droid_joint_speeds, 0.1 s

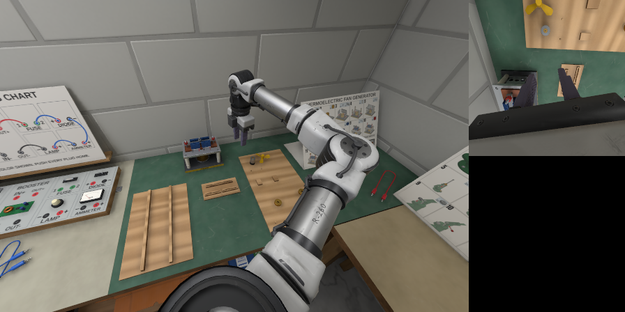R joints 56 100 -84 87 -81 97 -81, 789 -118 164, 0 0 -100, -92 -38 0, 40. Torso joints 661. Base. Camera 252 -13 591, 72 -11 -69, -15 -99 0

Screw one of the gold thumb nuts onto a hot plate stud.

[0.61, -0.10, 0.01, 0.46, -0.07, -0.07, -0.34, 0.63, 0.000, 0.000, 0.000, 0.00]
